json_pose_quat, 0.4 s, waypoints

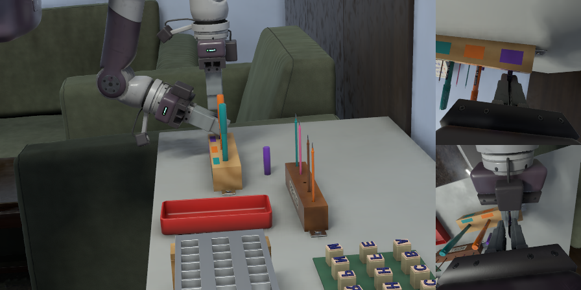R 451 22 120, 0 0 -100, 25 97 0, 16. L 461 23 68, 84 -34 -43, 38 93 0, 9. Base. Camera 165 -1286 466, 20 93 -31, 97 -23 -6
{"right": {"position": [0.451, 0.022, 0.120], "rotation": [0.001, 0.124, 0.992, -0.001], "gripper": 0.016}, "left": {"position": [0.461, 0.023, 0.068], "rotation": [0.524, 0.164, 0.830, -0.103], "gripper": 0.009}, "base": [0.000, 0.000, 0.000]}

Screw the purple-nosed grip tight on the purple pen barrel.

{"right": {"position": [0.465, 0.019, 0.120], "gripper": 0.015}, "left": {"position": [0.460, 0.024, 0.068], "rotation": [0.525, 0.162, 0.829, -0.103], "gripper": 0.000}, "base": [0.000, -0.001, 0.000]}
